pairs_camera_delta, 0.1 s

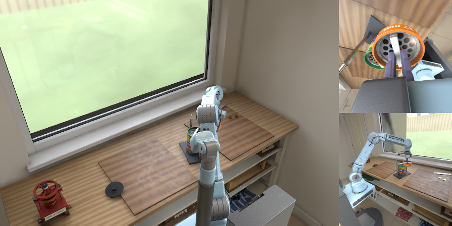R 251 53 1742, 0 83 56, 91 23 -35, 10. Base. Camera 1241, -1 -83 -56

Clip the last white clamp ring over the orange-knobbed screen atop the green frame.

position x=-46 y=-2 z=-9 rotation rx=-0.1 ry=-0.1 rz=+0.0 grip=-10 | base forward=+0 left=+0 turn_left=+0.0
